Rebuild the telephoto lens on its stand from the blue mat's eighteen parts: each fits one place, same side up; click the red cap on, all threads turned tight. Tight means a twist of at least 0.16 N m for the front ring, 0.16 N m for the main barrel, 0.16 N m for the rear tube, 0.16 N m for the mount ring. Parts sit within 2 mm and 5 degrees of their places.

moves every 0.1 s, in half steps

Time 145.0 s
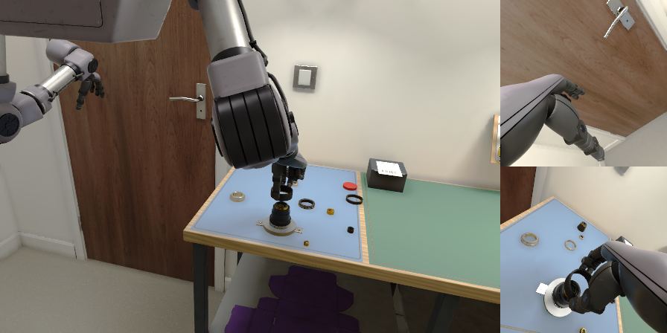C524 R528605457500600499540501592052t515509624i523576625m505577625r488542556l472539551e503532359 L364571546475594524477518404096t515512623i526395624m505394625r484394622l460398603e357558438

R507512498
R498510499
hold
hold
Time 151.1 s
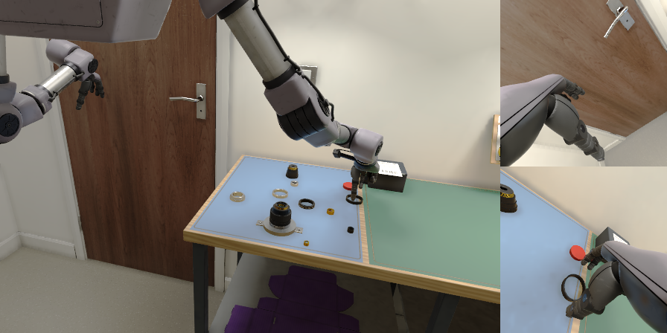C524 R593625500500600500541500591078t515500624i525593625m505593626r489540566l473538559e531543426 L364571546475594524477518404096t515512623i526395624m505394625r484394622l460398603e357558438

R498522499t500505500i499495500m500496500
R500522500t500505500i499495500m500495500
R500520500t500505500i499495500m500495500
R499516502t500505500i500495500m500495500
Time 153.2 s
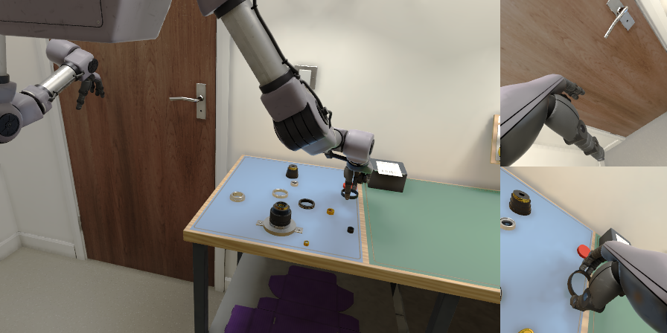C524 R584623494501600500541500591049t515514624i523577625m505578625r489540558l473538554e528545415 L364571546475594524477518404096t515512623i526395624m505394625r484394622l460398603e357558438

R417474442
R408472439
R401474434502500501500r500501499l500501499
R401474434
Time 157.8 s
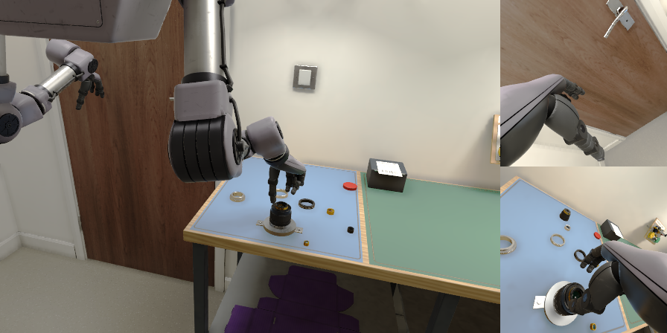C524 R529609463502600498566500575064t515507624i524586625m505586625r489540564l473538557e487545370 L364571546475594524477518404096t515512623i526395624m505394625r484394622l460398603e357558438

R527512603502502501500l500500502
R529518610502504501500
R529520608
R529520608500502500500
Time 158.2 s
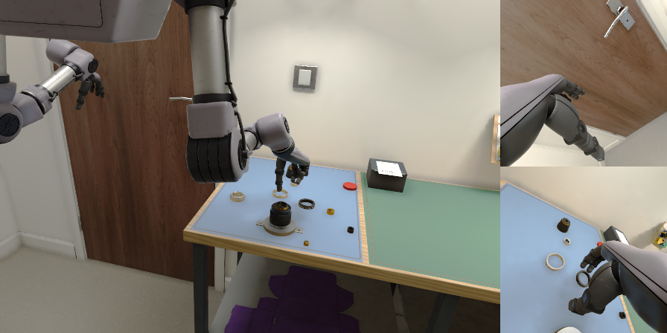C524 R535613487501600499568500574064t515507624i524586625m505586625r489540566l473538559e489556393 L364571546475594524477518404096t515512623i526395624m505394625r484394622l460398603e358558438

R531520610500502500500
R529518608502504501500
R529518603
R527518596
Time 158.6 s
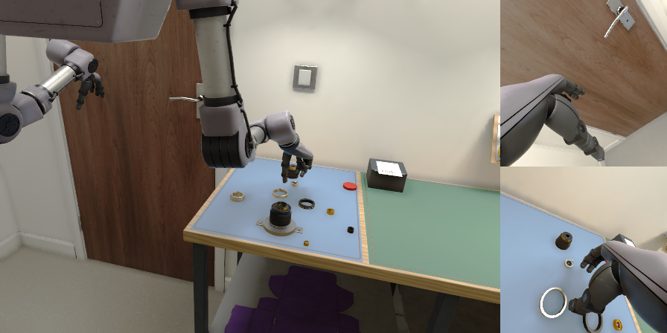C524 R542618511500600499569501572064t515507624i524586625m505586625r489540566l473538559e492559419 L364571546475594524477518404096t515512623i526395624m505394625r484394622l460398603e358558438

R522516577501502498500
R514516553
R507518531502502501500
R505518515
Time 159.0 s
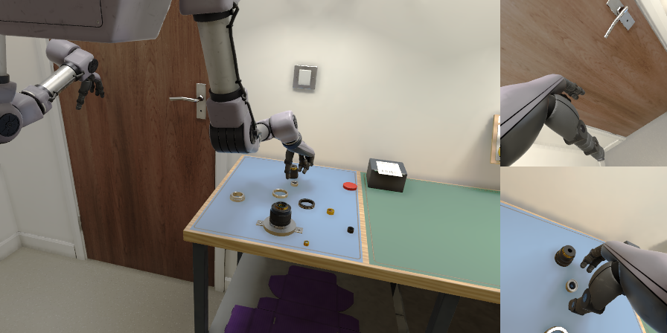C524 R546621524500600500570501571064t515507624i524586625m505586625r489540566l473538559e494557434 L364571546475594524477518404096t515512623i526395624m505394625r484394622l460398603e358558438

R502512505
R500506500
R500502500
hold
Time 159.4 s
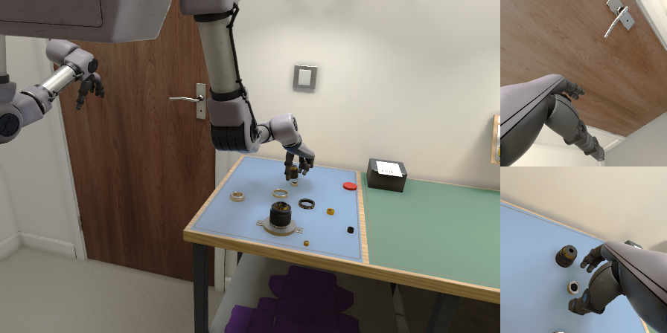C524 R546623524500600500570500571064t515507624i524586625m505586625r489540566l473538559e494557435 L364571546475594524477518404096t515512623i526395624m505394625r484394622l460398603e357558438

hold
hold
R500502500t500503500i500495501m500496500
R500506500t500505500i499494501m500495500
R502508501m500495500
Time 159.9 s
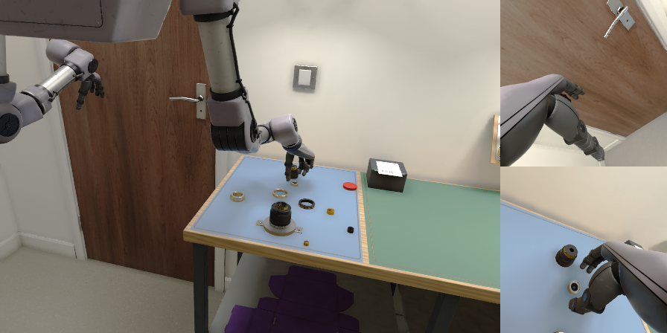C524 R546624524500600500570500571058t515510624i524582626m505583625r489540566l473538559e494557436 L364571546475594524477518404096t515512623i526395624m505394625r484394622l460398603e357558438

R502510501t500504500i500495500m500495500
R500516500t500504500i500495500m500495500
R498524499t500504500i499495500m500495500
R500522500t500504500i499494500m500495500
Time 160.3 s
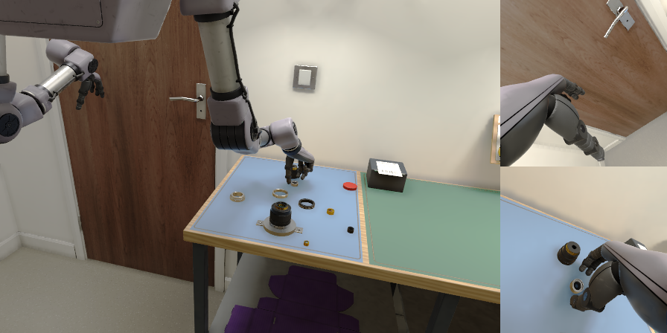C524 R546628524500600500570500571047t515514624i523576626m505577625r489540566l473538559e495557437 L364571546475594524477518404096t515512623i526395624m505394625r484394622l460398603e357558438

R502516501t500504500i499494500m500495500
R500510500t500504500i499494500m500495500
R500506500t500504500i499493500m500495500
Rt500505500i499493500m500495500
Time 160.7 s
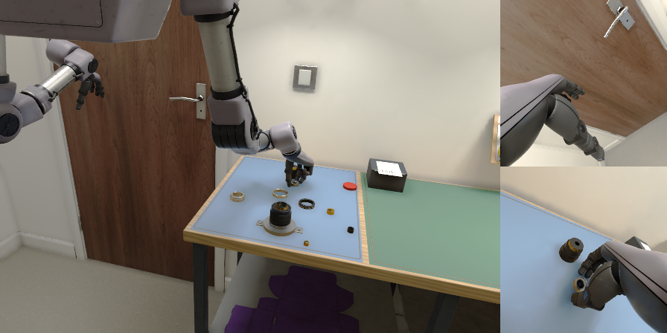C524 R546630525500600500570500571035t515519624i522568626m505571625r489540566l473538559e495557438 L364571546475594524477518404096t515512623i526395624m505394625r484394622l460398603e357558438

R500500500t500505500i499493500m500495500
Rt500505500i499493500m500495500
Rt500505500i499493500m500495500
Rt500502500i500497499m500495500
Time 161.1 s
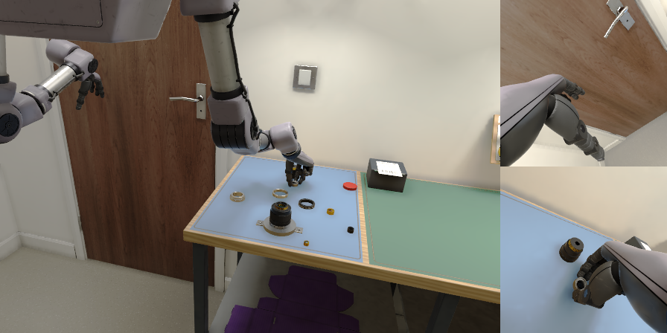C524 R546630525500600500570500571024t515524625i522561626m505564625r489540566l473538559e495557438 L364571546475594524477518404096t515512623i526395624m505394625r484394622l460398603e357558438

Rt500500499m500495500
Rm500495500
Rt501501500m500494500
R500498500t501506499i500498499m500499499
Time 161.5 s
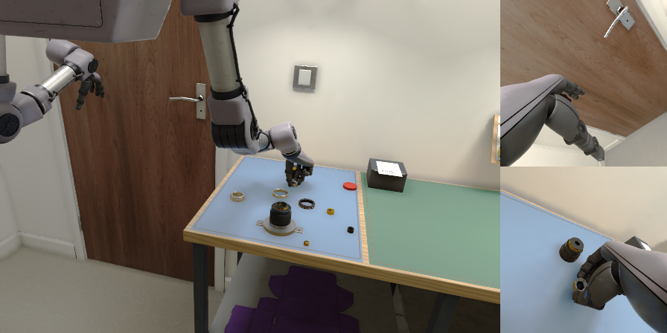C524 R546630525500600500570500571022t515522624i522560625m505559626r489540566l473538559e495557438 L364571546475594524477518404096t515512623i526395624m505394625r484394622l460398603e357558438

R500490500t501511498i500496499m500499498r500501498l500500498
R499482497500498500500m500499498r500500497
R496472481500492500500t500509499m500497499r500500497l500500497
R490468460498486499500i500495498r500500497
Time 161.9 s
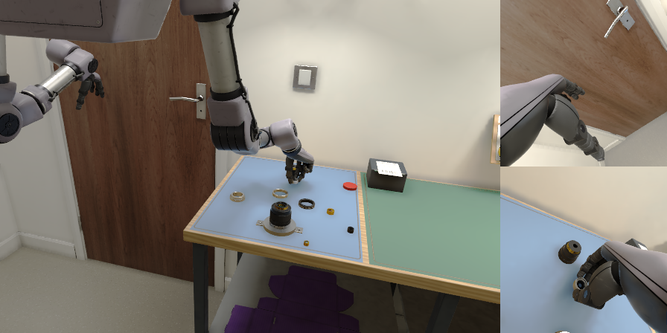C524 R546626523500600500568500573021t515525624i522560626m505561625r489540563l473538557e495557434 L364571546475594524477518404096t515512623i526395624m505394625r484394622l460398603e357558438

R483468433500480500500t500507499m500496498r500500497l500500498
R477470414500474500500
R475470398500470500500i500496499r500501497l500500498
R470468388500466500500
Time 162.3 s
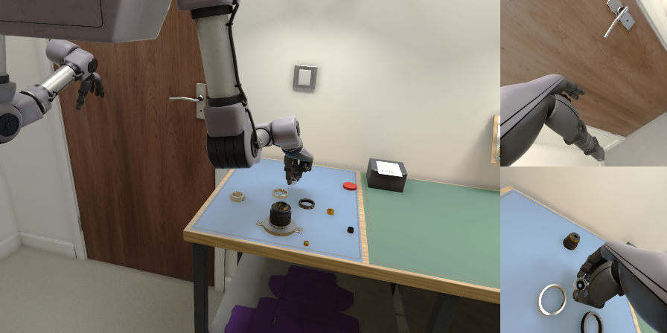C524 R541619505501600500553500585021t514524624i522559625m505560625r489540560l473538555e495558411 L364571546475594524477518404096t515512623i526395624m505394625r484394622l460398603e357558438

R469470385500466500500
R469468385499466502500t501508498m500497499r500501499l500501498
R468468383499466502500
R470470388499466502500
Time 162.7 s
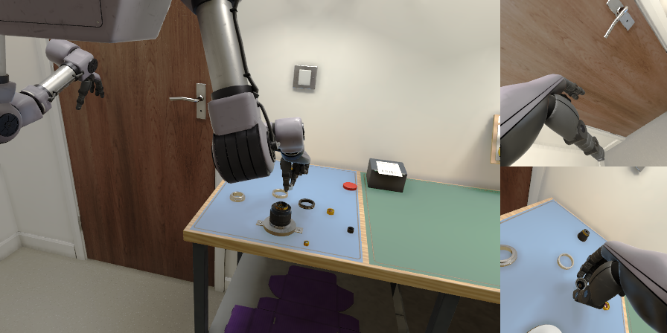C524 R534612480502600500530499595021t514524624i522560625m505560625r488542558l473539553e502548381 L364571546475594523477518404096t515512623i526395624m505394625r484394622l460398603e357558438

R473474397499470502500
R478478412499474502500
R482490435499480502500
R488500453500486500500
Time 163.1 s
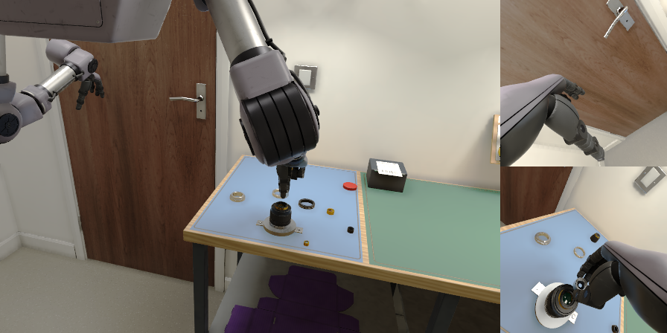C524 R529607461501600500511500599021t514524624i522560625m505560625r488542558l473539552e513530362 L364571546475594523477518404096t515512623i526395624m505394625r484394622l460398603e357558438

R492508471
R498514489
R499512497499500502500
R500506500
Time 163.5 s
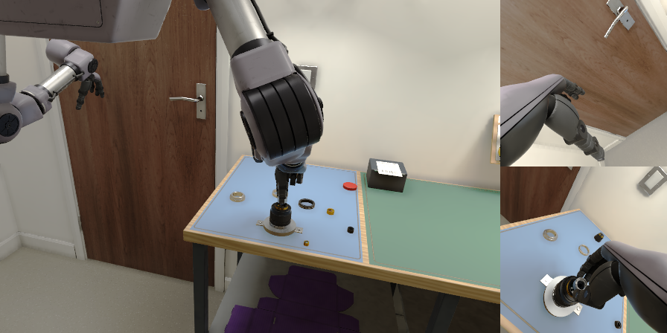C524 R527609457501600500508500600021t514524624i522560625m505560625r488542558l473539552e513528360 L364571546475594524477518404096t515512623i526395624m505394625r484394622l460398603e357558438

hold
hold
hold
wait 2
R500502500503500508500
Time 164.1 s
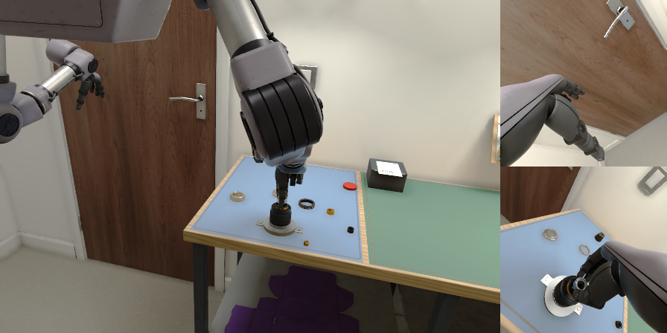C524 R527610457500600500508500600021t514524624i522560625m505560625r488542558l473539552e513528360 L364571546475594524477518404096t515512623i526395624m505394625r484394622l460398603e357558438

R503504499506500513500
R505506498503504510500
R501508498501512503500
R497508501500518500500
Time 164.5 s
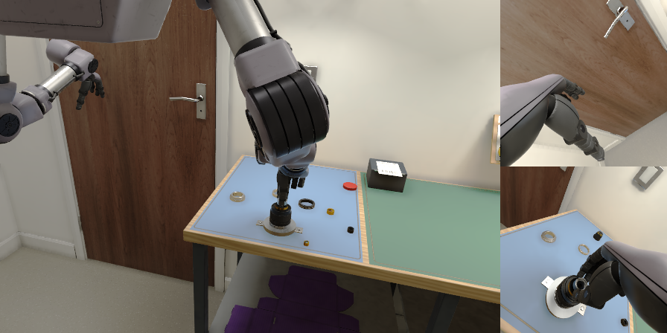C524 R528611457495600503514498599021t514524624i522560625m505560625r488542558l473539552e515527360 L364571546475594524477518404096t515512623i526395624m505394625r484394622l460398603e357558438

R500506500500524500500
R502504501500530500500
R500506500500530500500
R500504500501518498500
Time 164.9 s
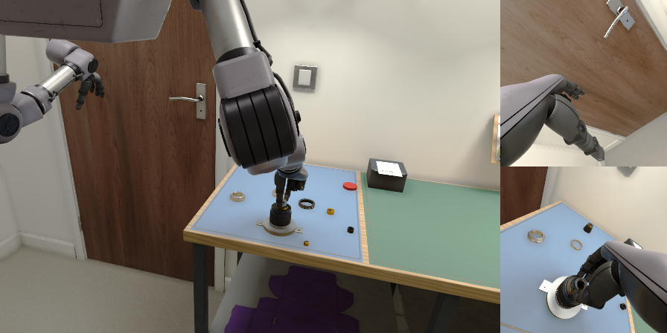C524 R528612457495600504534498594021t514524624i522559625m505560625r488542558l473539552e506532360 L364571546475594524477518404096t515512623i526395624m505394625r484394622l460398603e357558438

hold
R501504498500502500500
hold
hold
R501502498t501507499i500497499m500498500l500501500
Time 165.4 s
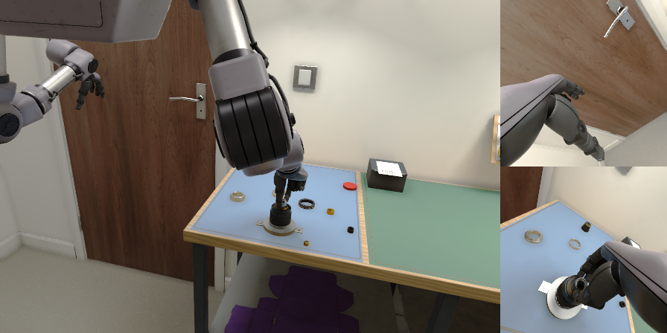C524 R528612457496600504535497594021t514524624i522559625m505560625r488542558l473539552e504532360 L364571546475594524477518404096t515512623i526395624m505394625r484394622l460398603e357558438

Rt500502500i500499500m500499500
Rt500499500i500501500m500501500l500499500
R501502498498502499500l500499500
Rt500499500i500501500
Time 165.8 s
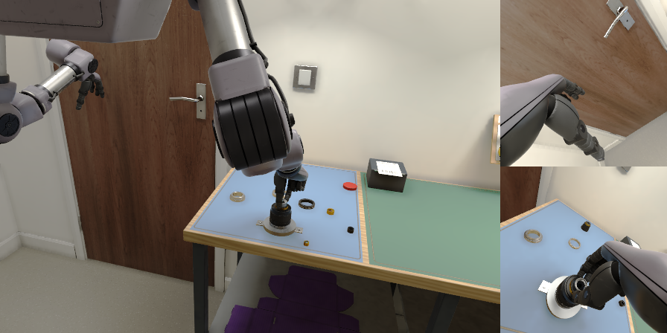C524 R528612457496600504536498593023t514522624i522560625m505560624r488542558l473538552e504533360 L364571546475594524477518404096t515512623i526395624m505394625r484394622l460398603e357558438

R498498499i500501500m500502500
R500490500t500497500i500503500m500504500
R504484501t500494500i501509500m500510500r500499502l500500502
R520484510t501492500i501514500m500513501r500499505l500499504
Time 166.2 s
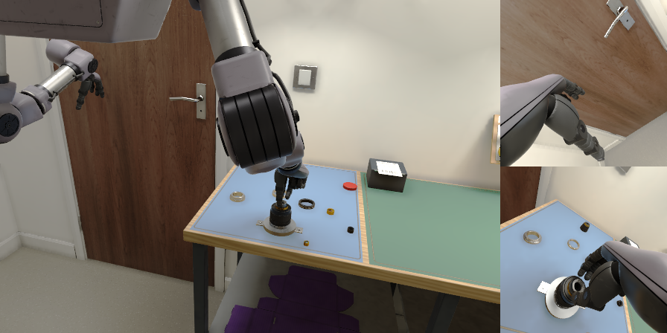C524 R529610457496600503536498593034t514518624i522566625m505568625r488541559l473538553e505531359 L364571546475594524477518404096t515512623i526395624m505394625r484394622l460398603e357558438

R539488521500502500500t501491500i501515500m500514501r500499506l500499505
R564502535499502497500t501495500r500499505l500499504
R578518543499502497500t500498500r500499503l500500503
R588528551497504497500t500501500r500499502
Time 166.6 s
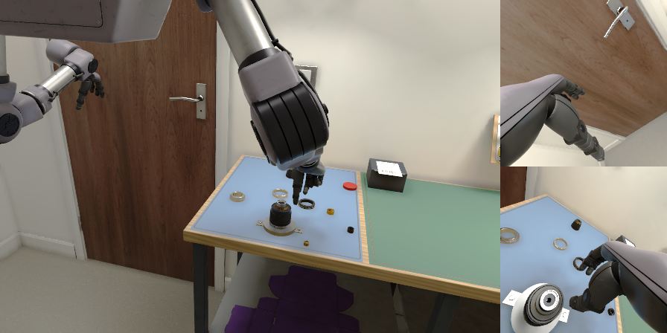C524 R543612465497600503538499593052t515512624i523579625m505579625r489540565l473537558e516532366 L364571546475594524477518404096t515512623i526395624m505394625r484394622l460398603e357558438

R593530553497504497500t500502500
R592530550497504497500t500503500r500500501l500500501
R585528546498504495500t500502500
R567526537
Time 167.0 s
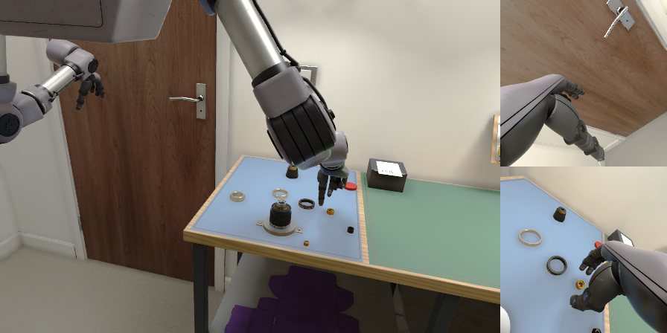C524 R563618476499600501540500592050t515514624i523579625m505579625r489540566l473538560e523539382 L364571546475594524477518404096t515512623i526395624m505394625r484394622l460398603e358558438

R548524527499502497500
R527522514
R512518507
R504512501
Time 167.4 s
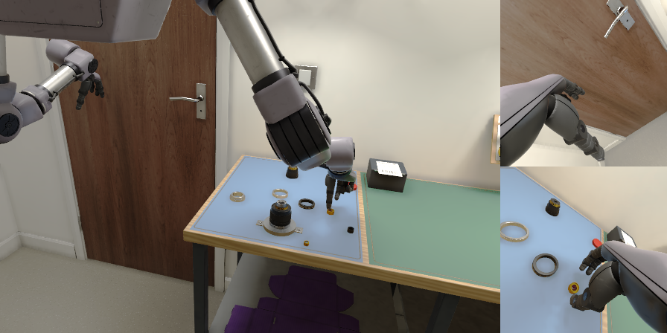C524 R568623478500600500541500591050t515514624i523579625m505579625r489540566l473538560e524543390 L364571546475594524477518404096t515512623i526395624m505394625r484394622l460398603e358558438

R502506501
hold
hold
hold
R500508500t500503500i500497500m500496500
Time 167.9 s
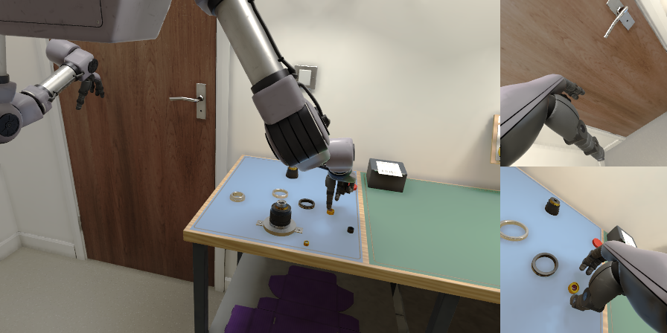C524 R569623479500600500541500591050t515514624i523579625m505579625r489540566l473538560e523543390 L364571546475594524477518404096t515512623i526395624m505394625r484394622l460398603e357558438

R498516499t500505500i500495500m500495500
R498522499m500495500
R500524500t500504500i500495500m500495500
R502520501t500504500i500495500m500495500
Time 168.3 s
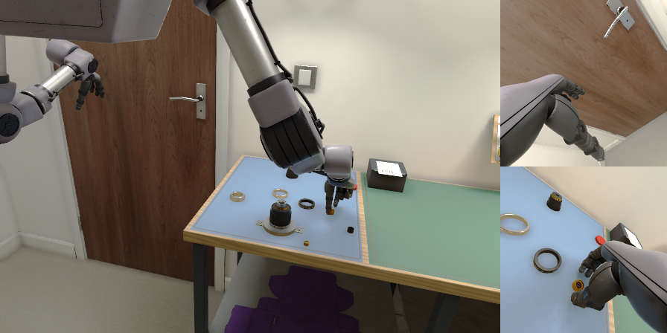C524 R568628479500600500541500591038t515520624i523573625m505572625r489540566l473538560e521545393 L364571546475594524477518404096t515512623i526395624m505394625r484394622l460398603e357558438

R500516500t500504500i500495500m500495500
R500510500t500504500i500495500m500495500
R500506500t500504500i500495500m500495500
Rt500505500i500495500m500495500
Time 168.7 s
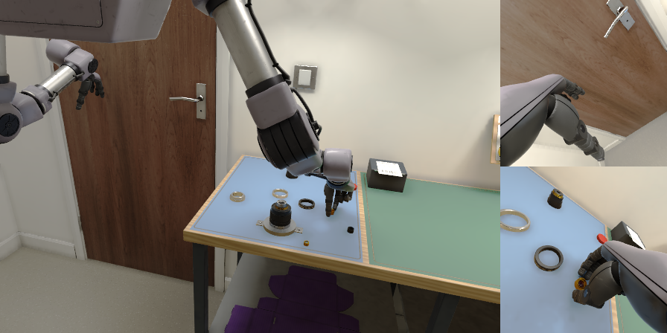C524 R568630478500600500541500591027t515524625i522566625m505566625r489540566l473538560e520546394 L364571546475594524477518404096t515512623i526395624m505394625r484394622l460398603e357558438

Rt500505500i500495500m500495500
Rt500505500i500495500m500495500
Rt500505500i500495500m500495500
Rt500502500i500495500m500497500
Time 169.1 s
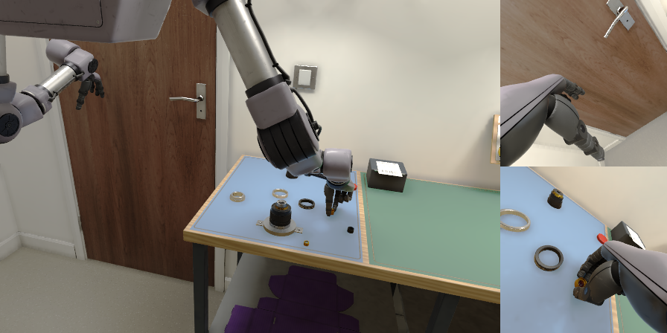C524 R568630478500600500541500591017t515529625i522561626m505561626r489540566l473538560e520546394 L364571546475594524477518404096t515512623i526395624m505394625r484394622l460398603e357558438

Ri500498500
Rt500506498i500498499m500497498r500500499l500500499
Rt500509498i500498499m500496498r500500497l500500497
R500498500t500510498i500497499
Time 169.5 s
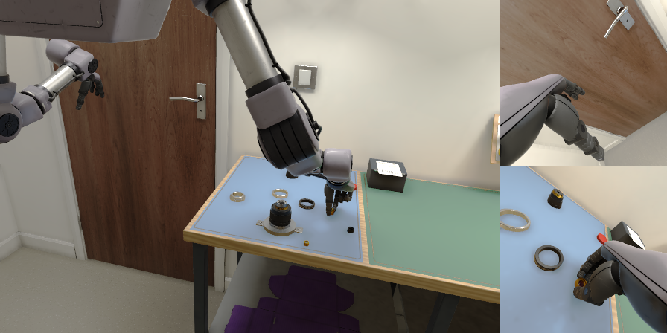C524 R568630478500600500541500591016t515529625i522560625m505561626r489540564l473538558e520546394 L364571546475594524477518404096t515512623i526395624m505394625r484394622l460398603e357558438

R500492500i500496499r500500497l500500497
R498484499t501508498m500495498r500500497l500500498
R488472493l500500498
R473464486r500501497l500501498
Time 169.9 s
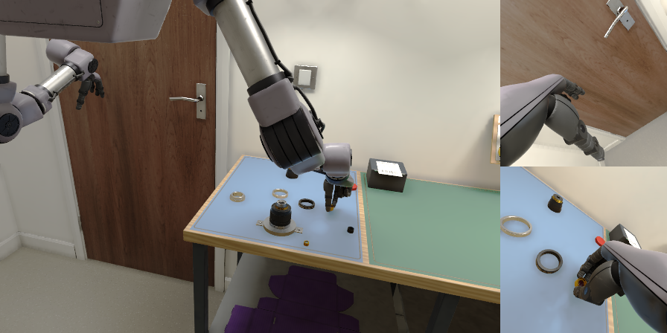C524 R566625477500600500541500591016t515530625i522560625m505561626r489540561l473538555e521545391 L364571546475594524477518404096t515512623i526395624m505394625r484394622l460398603e357558438

R456462475
R438460466
R422458457t500508498r500501499l500501499
R411456453
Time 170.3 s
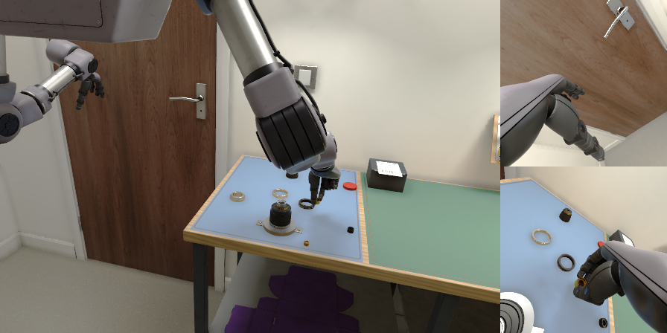C524 R552616470501600500541500591016t515530625i522560625m505561626r488541559l473539553e519539377 L364571546475594524477518404096t515512623i526395624m505394625r484394622l460398603e357558438

R408454450
R413456454
R426464459
R436472465
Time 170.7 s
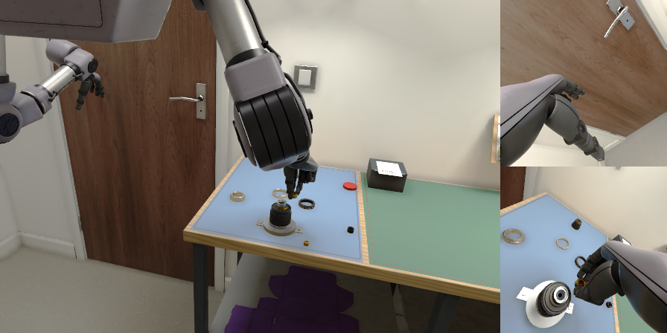C524 R534607460501600500541499591016t515530625i522560625m505561626r488542558l472539553e510532363 L364571546475594524477518404096t515512623i526395624m505394625r484394622l460398603e357558438

R452486475500500500500
R466498483
R482506491
R495510496499500502500
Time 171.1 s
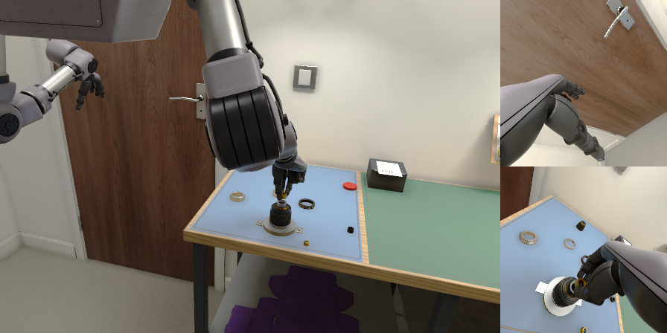C524 R527607457501600500541499591016t515530625i522560625m505561626r488542558l472539553e501532359 L364571546475594524477518404096t515512623i526395624m505394625r484394622l460398603e357558438

R500508500
R500504500
hold
R500502500
hold
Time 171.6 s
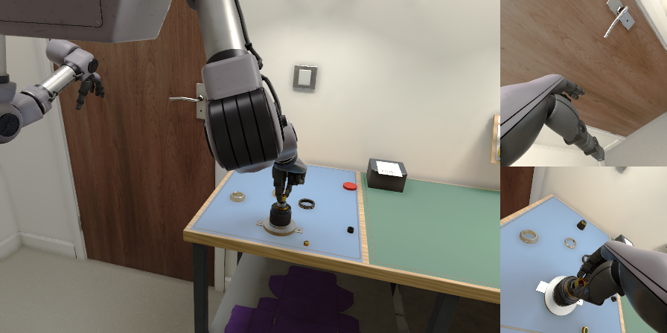C524 R527608456500600500541500591016t515530625i522560625m505561626r488542558l472539553e501533359 L364571546475594524477518404096t515512623i526395624m505394625r484394622l460398603e357558438

hold
hold
R500506500500506500500
R498510499500512500500
R498510499500518500500
